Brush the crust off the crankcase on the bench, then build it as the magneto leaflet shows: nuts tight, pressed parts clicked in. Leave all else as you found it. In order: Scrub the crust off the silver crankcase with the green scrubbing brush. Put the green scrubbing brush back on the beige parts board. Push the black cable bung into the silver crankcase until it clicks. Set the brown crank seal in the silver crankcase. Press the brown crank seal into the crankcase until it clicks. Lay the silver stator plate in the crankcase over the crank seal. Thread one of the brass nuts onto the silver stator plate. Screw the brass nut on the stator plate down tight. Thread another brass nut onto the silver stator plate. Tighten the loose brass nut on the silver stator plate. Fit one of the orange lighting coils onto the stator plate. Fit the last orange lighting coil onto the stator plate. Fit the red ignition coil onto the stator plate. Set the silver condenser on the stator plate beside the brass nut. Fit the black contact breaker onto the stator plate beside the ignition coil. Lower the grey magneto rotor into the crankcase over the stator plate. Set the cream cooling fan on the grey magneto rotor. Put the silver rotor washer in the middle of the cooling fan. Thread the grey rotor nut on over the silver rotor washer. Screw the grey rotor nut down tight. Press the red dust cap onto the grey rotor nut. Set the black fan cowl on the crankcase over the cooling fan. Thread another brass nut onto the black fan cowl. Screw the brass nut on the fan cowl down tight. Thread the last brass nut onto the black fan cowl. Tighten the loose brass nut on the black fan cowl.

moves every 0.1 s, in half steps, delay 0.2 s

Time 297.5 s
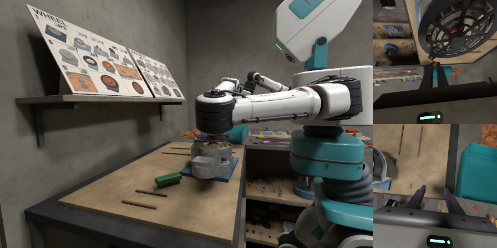C507 R575527526465593514538500592060e666492535 L545533462512569571401500517012e510507347

hold
L500500500
L500502500
L500510500
L498518499
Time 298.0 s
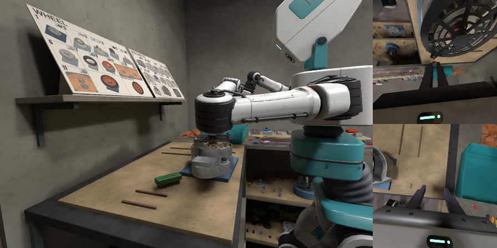C507 R575527526465593514538500592060e666492535 L545534463512569571401500517012e510507348

L498522499
L500520500
L500512500
hold
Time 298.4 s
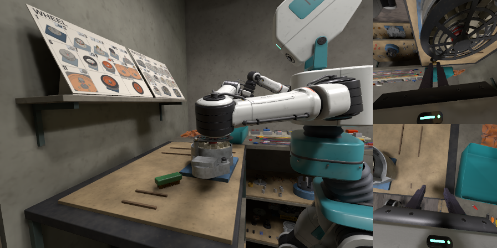C507 R575527526465593514538500592060e666492535 L545537462512569571401500517012e511510347

hold
L499500502500500500500
hold
hold
hold
L500500500
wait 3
L500500500500500500510
L500500500500500500507
hold
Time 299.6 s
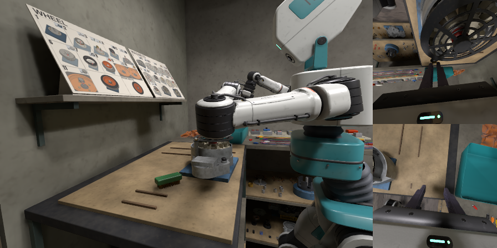C507 R575527526465593514538500592060e666492535 L545537462512569571401500517012e511510347

hold
L500500500496500500500
L500500500478498500500
L498500499463494501500
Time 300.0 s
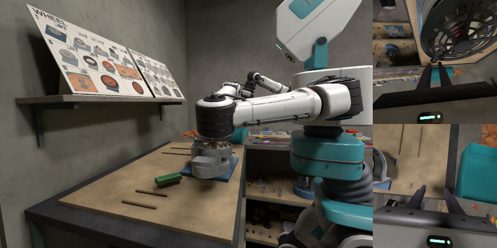C507 R575527526465593514538500592060e666492535 L545537462512570571401500517019e511509347

L501498498458488499500
L501500496457480494500
L500502496456470492500
L497504497456462492500
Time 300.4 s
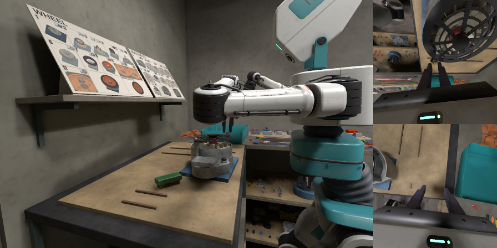C507 R575527526465593514538500592060e666492535 L545537462508588548400506507019e510499364

L499504497456454492500
L500504496457446494500
L500506496458436497500
L499506497462428498500
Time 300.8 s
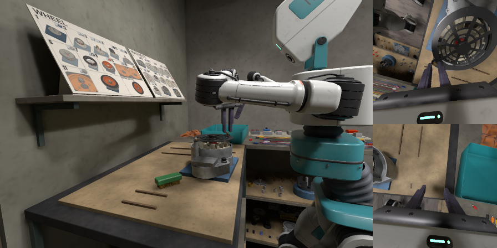C507 R575527526465593514538500592060e666492535 L545538461503598517405508470019e515489382

L500504500478422500500
L500502500494416500500
L499500497500412500500
L498500499502412501500
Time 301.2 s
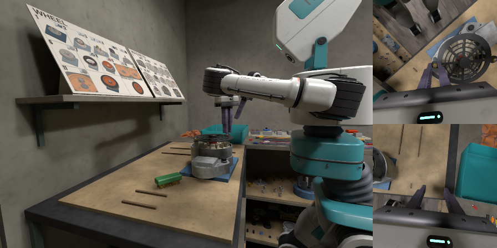C507 R575527526465593514538500592060e666492535 L545539461500600500439500421019e520484391

L501500503502412501500
L502500501500412500500
L500504500500416500500
L500506500500428500481
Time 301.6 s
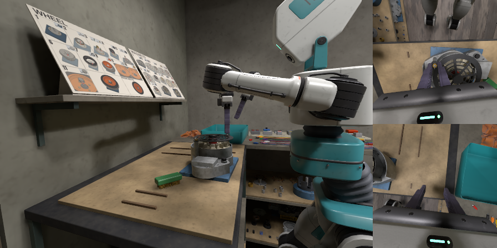C507 R575527526465593514538500592060e666492535 L545539461500600500502500400019e520481390

L500502500500458500500
L500500500
hold
L500500500500512500500
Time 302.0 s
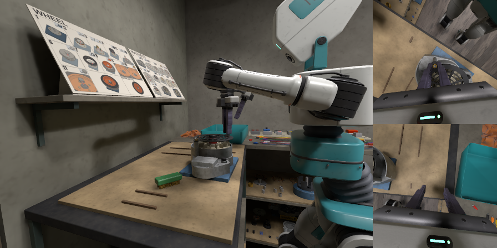C507 R575527526465593514538500592060e666492535 L545540461500600500535500406013e521480390

L500500500500554500500
L500500500500596500500
L500500500500612500500
L500500500500614500500
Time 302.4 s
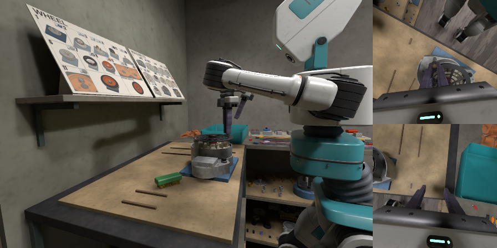C507 R575527526465593514538500592060e666492535 L545540461500600500497500400012e520482390

L500500500500616500500
L500500500500616500500
L500500500500614500500
L500500500500614500500
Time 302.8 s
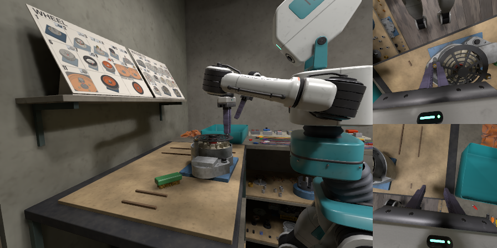C507 R575527526465593514538500592060e666492535 L545540461500600500421500439012e520485391

L500500500500616500500
L500500500500616500500e501500503
L500500500500616500500e501486496
L500500500500614500500
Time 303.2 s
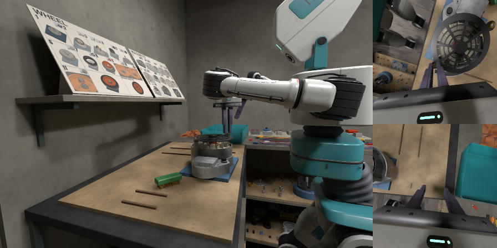C507 R575527526465593514538500592060e666492535 L545540461500600500401500511012e520487392

L500500500500614500500
L500500500500616500500
L500500500500616500500e501494498
L500500500500614500500e501484496
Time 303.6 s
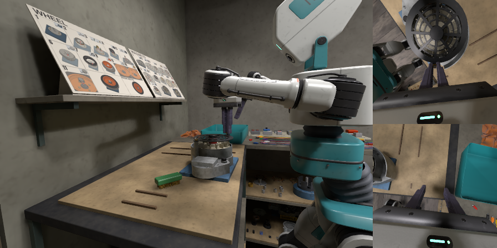C507 R575527526465593514538500592060e666492535 L545540461500600500444500583012e520488392

L500500500500614500500
L500500500500616500500
L500500500500616500500
L500500500500616500500e501494498
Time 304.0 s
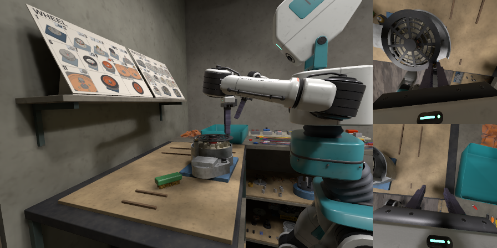C507 R575527526465593514538500592060e666492535 L545540461500600500539500592012e520487392

L500500500500616500500e502482494
L500500500500612500500
L500500500500598500500
L500500500500576500510
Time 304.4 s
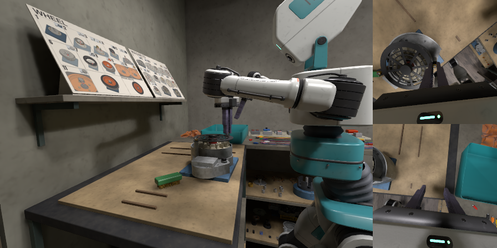C507 R575527526465593514538500592060e666492535 L545540461500600500592500539012e520486391

L500500500500542500507
hold
hold
hold
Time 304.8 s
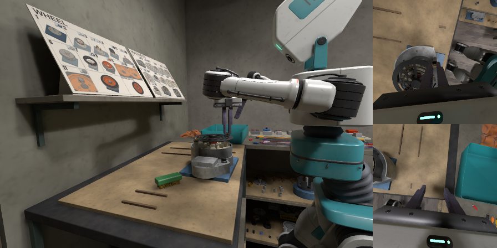C507 R575527526465593514538500592060e666492535 L545540461500600500600500494018e520487392

hold
L500500500500488500500
L498498499500446500500
L498496499500404500500
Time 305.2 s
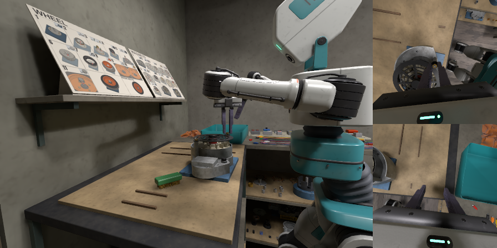C507 R575527526465593514538500592060e666492535 L545540461500600500600500498019e520487392

L500496500500386500500
L502498501500382500500
L499500502500382500500
L500500500500382500500e502480494
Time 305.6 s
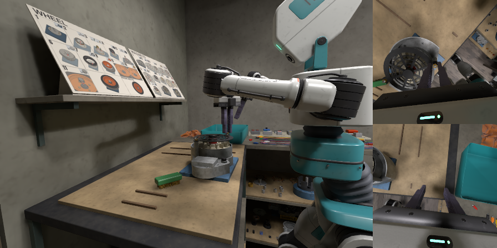C507 R575527526465593514538500592060e666492535 L545539461500600500579500562019e520485391

L500500500500382500500
L500498500502382501500
L500500500500382500500
L500500500500382500500
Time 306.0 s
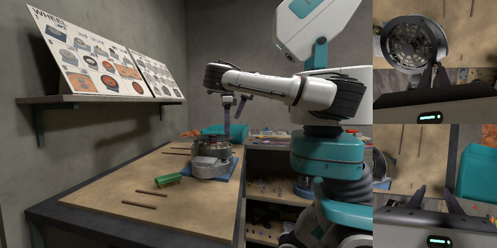C507 R575527526465593514538500592060e666492535 L545539461500600500489500599019e521481391

L502500501500382500500
L500500500502382501500e505476491
L500500500502382501500
L500500500501384498500
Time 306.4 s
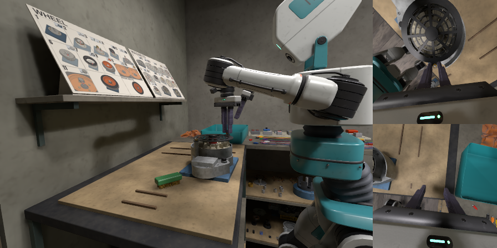C507 R575527526465593514538500592060e666492535 L545539461500600499422500562019e522476390

L500500500501384498500
L500500500500382500500
L500500500500382500500
L500500500500382500500e514468497
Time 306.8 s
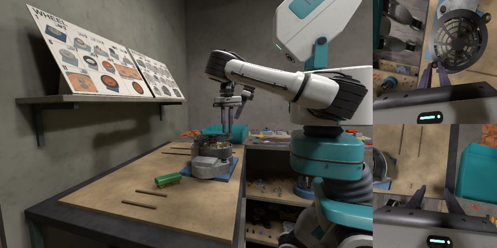C507 R575527526465593514538500592060e666492535 L545539461501600500402501478019e523472389

L500500500500382500500
L500498500500382500500
L500500500500384500500
L500502500500388500500
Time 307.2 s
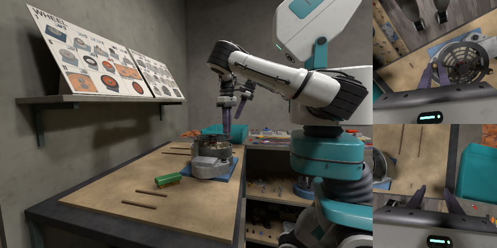C507 R575527526465593514538500592060e666492535 L545539461500600500467501406019e526466388

L500504500500400500500
L500504500500422500481
L500502500500458500500
hold
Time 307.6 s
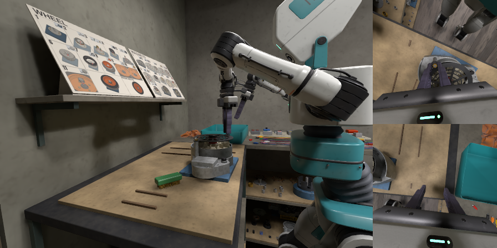C507 R575527526465593514538500592060e666492535 L545540461500600501534501406019e529461388

hold
L500500500500500500500
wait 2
L500500500500550500500
L500500500500600500500
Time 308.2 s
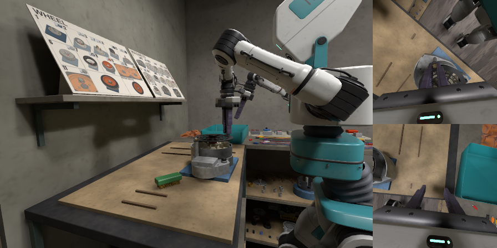C507 R575527526465593514538500592060e666492535 L545540461500600500545500411012e530460388

L500500500500616500500
L500500500500618500500
L500500500500618500500e489522502
L500500500500618500500
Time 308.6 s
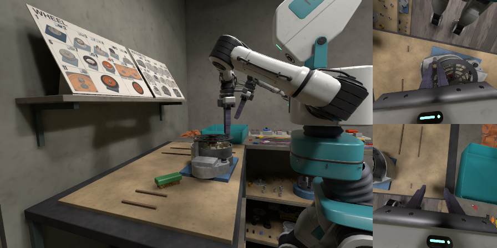C507 R575527526465593514538500592060e666492535 L545540461500600500465500406012e526467388

L500500500500618500500
L500500500500618500500
L501500498500618500500
L501500498500616500500
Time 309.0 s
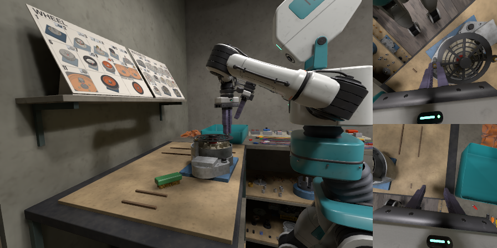C507 R575527526465593514538500592060e666492535 L545540461500600500405500469012e523472389

L501500498500616500500
L498500499500618500500
L498500499500618500500
L498500499500618500500e497512503
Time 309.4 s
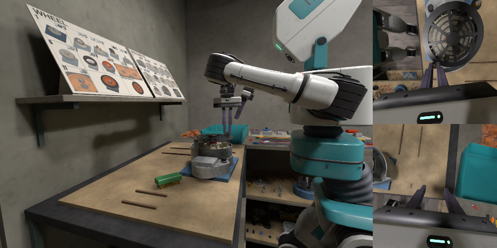C507 R575527526465593514538500592060e666492535 L545540461501600500416500555012e521478390

L498500499499618502500
L498500499499618502500
L498500499500618500500
L498500499500618500500
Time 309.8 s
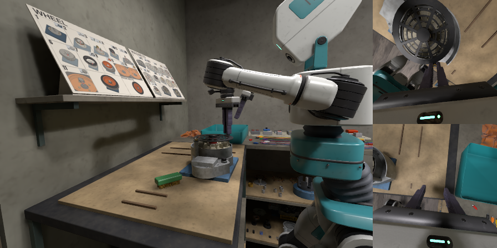C507 R575527526465593514538500592060e666492535 L545540461500600500491500600012e521481390

L498500499500618500500
L497500501500618500500
L497500501500616500500
L497500501500614500500
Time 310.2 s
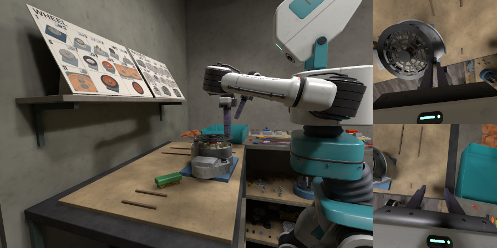C507 R575527526465593514538500592060e666492535 L545540461500600500573500569012e520485391

L499500502502600501500
L499500502502580501510
L499500502500546500507
L499500502500516500500
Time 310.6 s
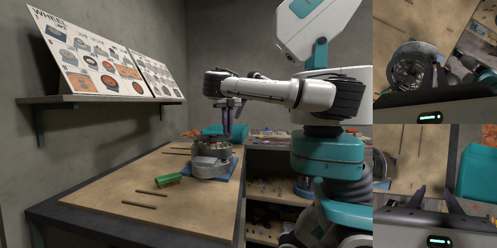C507 R575527526465593514538500592060e666492535 L545540461500600500600500507012e519488392

hold
hold
hold
L500500500500492500500
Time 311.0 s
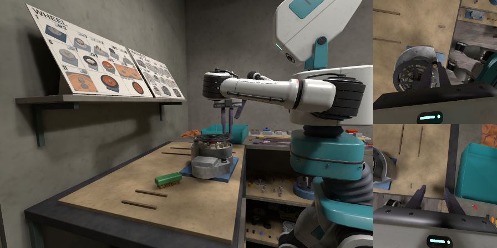C507 R575527526465593514538500592060e666492535 L545540461500600500600500493019e519488392

L500498500500450500500e501486496
L500496500500404500500
L501496498500386500500
L501498498500384500500
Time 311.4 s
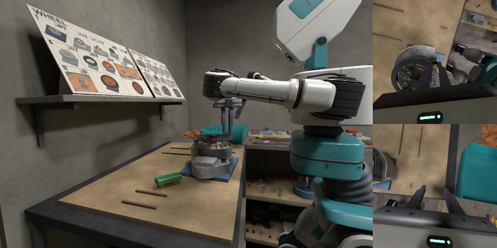C507 R575527526465593514538500592060e666492535 L545540461500600500598500520019e520486391

L500500500500382500500
L500500500500382500500
L500500500500382500500
L500500500500382500500
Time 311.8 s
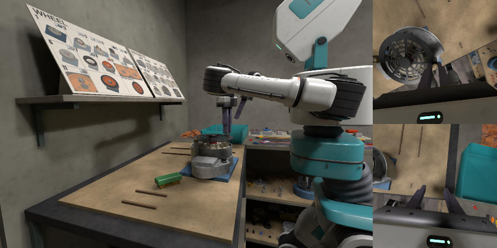C507 R575527526465593514538500592060e666492535 L545540461500600500536500593019e520483391

L500500500500382500500e504480495
L500500500500382500500
L500498500500382500500
L500500500502382501500
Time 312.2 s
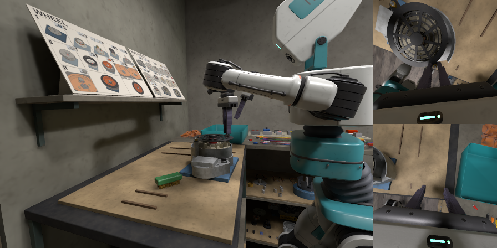C507 R575527526465593514538500592060e666492535 L545540461500600499449501586019e521479390

L499500502502382501500
L500500500501382498500e508474495
L500500500500384500500
L500500500500384500500
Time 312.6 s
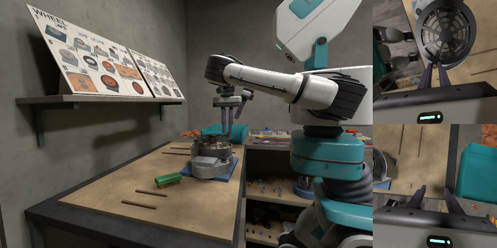C507 R575527526465593514538500592060e666492535 L545540461500600500403500525019e522474389

L502500501500382500500
L500500500500382500500
L500500500500382500500
L500500500500382500500
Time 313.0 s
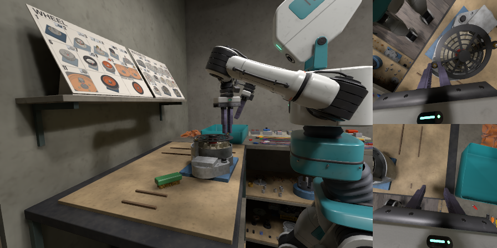C507 R575527526465593514538500592060e666492535 L545540461500600500420500440019e525469389

L500500500500382500500
L500500500500386500500e518468498
L500502500500400500500
L500504500500420500481
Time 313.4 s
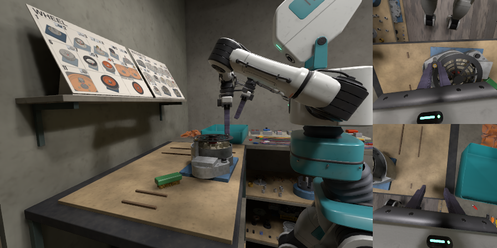C507 R575527526465593514538500592060e666492535 L545540461500600500497500400019e528463388

L500502500500454500500
L500500500
hold
L500500500500500500500
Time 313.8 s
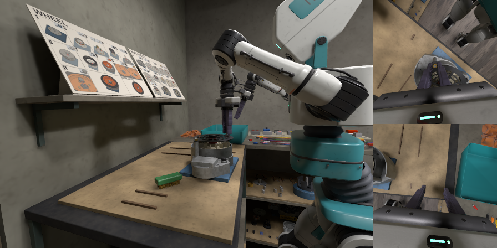C507 R575527526465593514538500592060e666492535 L545540461500600500545500411019e530461388

hold
L500500500500508500500
L500500500500550500500
L500500500500594500500
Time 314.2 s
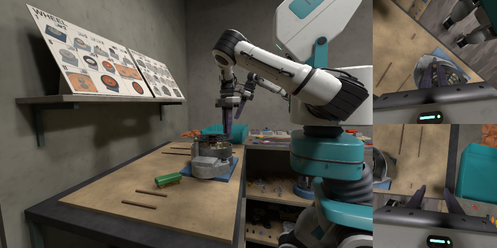C507 R575527526465593514538500592060e666492535 L545540461500600500544500410012e530461388

L500500500500614500500
L500500500500618500500
L500500500500618500500
L500500500500618500500
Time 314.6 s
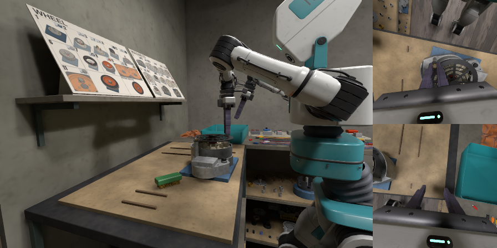C507 R575527526465593514538500592060e666492535 L545540461500600500465500406012e526467388

L500500500500618500500
L500500500500618500500e491520501
L500500500500616500500
L500500500500616500500
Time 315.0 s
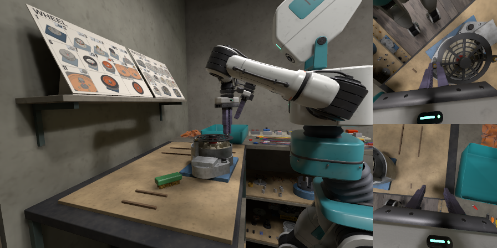C507 R575527526465593514538500592060e666492535 L545540461500600500405500469012e523473389

L500500500500618500500
L500500500500618500500
L498500499498618499500
L498500499498618499500
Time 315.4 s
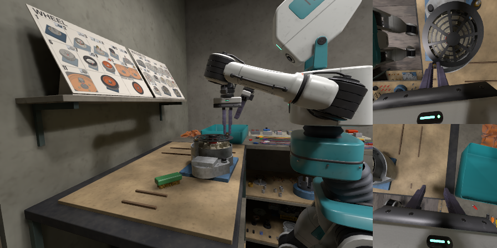C507 R575527526465593514538500592060e666492535 L545540461500600500416500555012e521478390

L498500499500618500500e497512503
L498500499500618500500
L498500499500618500500
L498500499500618500500
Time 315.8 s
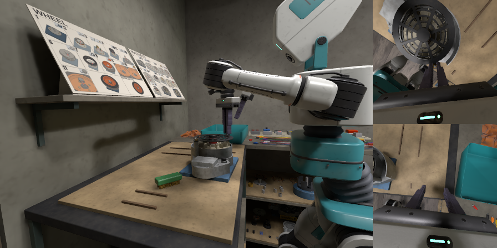C507 R575527526465593514538500592060e666491535 L545540461500600500491500600012e520481390

L498500499500618500500
L498500499500616500500
L497500501500616500500
L497500501499616502500
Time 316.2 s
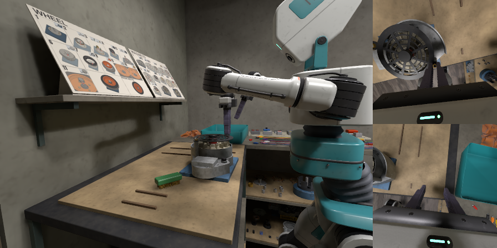C507 R575527526465593514538500592060e666492535 L545540461500600500572500569012e520485391

L499500502500602500500
L499500502500580500510
L499500502502546501507
hold
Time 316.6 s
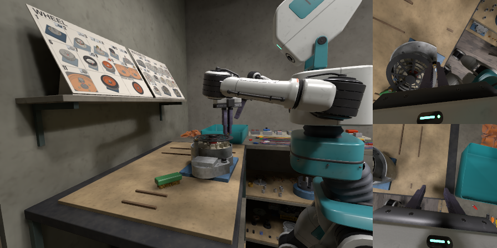C507 R575527526465593514538500592060e666492535 L545540461500600499600500507012e520488392

hold
hold
hold
hold
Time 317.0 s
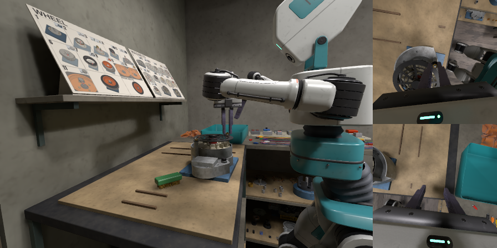C507 R575527526465593514538500592060e666492535 L545540461500600500600500494019e519488392

hold
L501500498500450500500e503486499
L501498498500400500500
L500496500500384500500
L500498500500384500500
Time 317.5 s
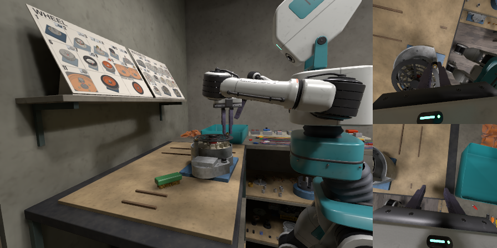C507 R575527526465593514538500592060e666492535 L545540461500600500598500520019e520486391

L500498500500382500500
L500500500500382500500
L500500500501382498500
L500500500501382498500
